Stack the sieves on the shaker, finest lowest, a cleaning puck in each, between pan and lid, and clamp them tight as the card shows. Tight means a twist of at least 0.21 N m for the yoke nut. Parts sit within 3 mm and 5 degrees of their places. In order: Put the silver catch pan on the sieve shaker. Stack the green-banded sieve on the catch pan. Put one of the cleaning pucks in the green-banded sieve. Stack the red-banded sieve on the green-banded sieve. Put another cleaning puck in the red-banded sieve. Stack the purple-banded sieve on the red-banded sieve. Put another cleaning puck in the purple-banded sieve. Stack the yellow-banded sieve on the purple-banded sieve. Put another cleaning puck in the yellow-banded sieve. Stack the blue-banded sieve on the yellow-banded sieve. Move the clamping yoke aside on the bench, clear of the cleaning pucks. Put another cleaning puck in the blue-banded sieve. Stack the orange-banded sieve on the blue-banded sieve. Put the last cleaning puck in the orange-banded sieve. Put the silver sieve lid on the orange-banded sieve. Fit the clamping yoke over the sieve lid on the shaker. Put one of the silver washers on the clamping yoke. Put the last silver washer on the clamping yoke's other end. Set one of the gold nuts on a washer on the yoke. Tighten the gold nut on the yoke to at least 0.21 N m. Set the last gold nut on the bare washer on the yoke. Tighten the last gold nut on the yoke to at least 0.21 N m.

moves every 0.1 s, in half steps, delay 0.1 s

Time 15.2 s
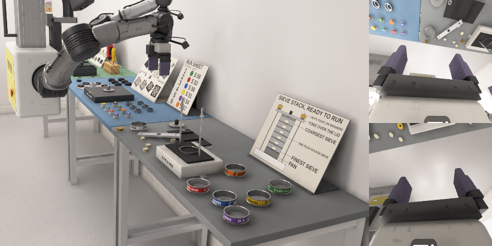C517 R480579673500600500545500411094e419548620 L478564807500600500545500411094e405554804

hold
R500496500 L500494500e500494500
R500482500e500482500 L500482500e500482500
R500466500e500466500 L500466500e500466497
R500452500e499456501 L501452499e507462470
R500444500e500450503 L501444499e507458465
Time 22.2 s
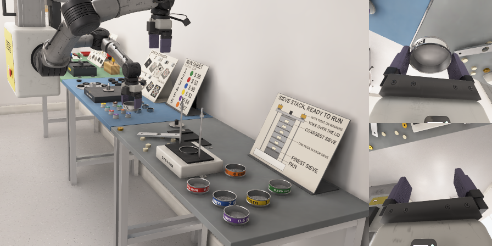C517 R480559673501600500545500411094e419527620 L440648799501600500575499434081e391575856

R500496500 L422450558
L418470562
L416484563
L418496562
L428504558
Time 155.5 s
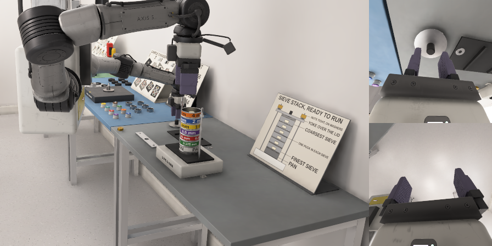C517 R503558521500600500511500401094e428527493 L499665811500600500545500411040e432594772

L499534499
L500518500
L501508501
hold
L500500500
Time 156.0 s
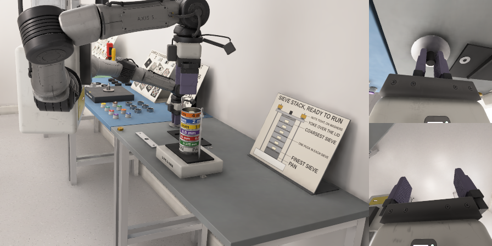C517 R503559521501600500511500401094e428527493 L499672811500600500545500411019e434598770

hold
hold
L500484500
L500466497
L504438490
L510420476
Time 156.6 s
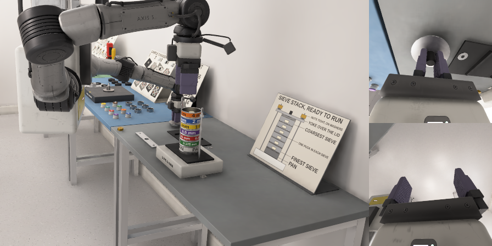C517 R503558521500600500511500401094e428527493 L499668811500600500545500411019e433596771

L517412455
L523418438
L527426425
L530432417e501472504
L530438414
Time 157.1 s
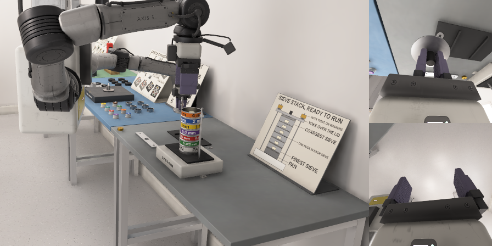C517 R503559521500600500511500401094e428527493 L505647796500600501545501411019e427588775

L530442411
L530444408
L530446405
L530448405
L527452405
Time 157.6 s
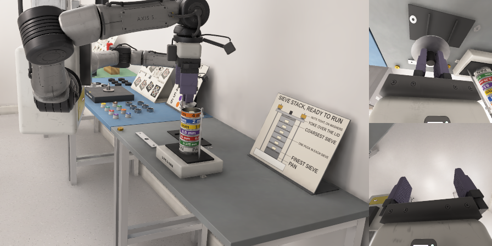C517 R503558521500600500511500401094e428528493 L512632772500600501545500411019e430583774

L527452405e537480486
L527454403499498501500
L526456401
L522460400
L519462400
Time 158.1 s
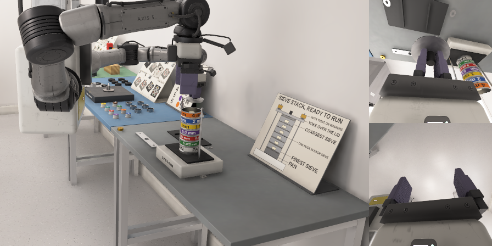C517 R503559521500600500511500401094e428527493 L519620747500600500546500411019e440579770

L517464398
L515466395e548482469
L510470394
L503474395
L498478393
